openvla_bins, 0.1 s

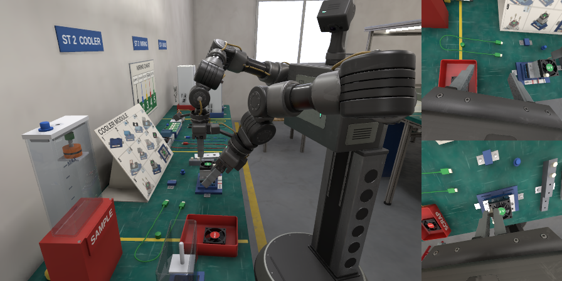R -37 45 918, 1 93 36, 4 -36 93, 10. L 1 105 740, -58 68 44, 29 -33 90, 76. Base. Camera 506, -1 -94 -35

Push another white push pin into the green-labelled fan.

128 129 128 128 128 128 1 128 128 128 128 128 128 176 128 128 128
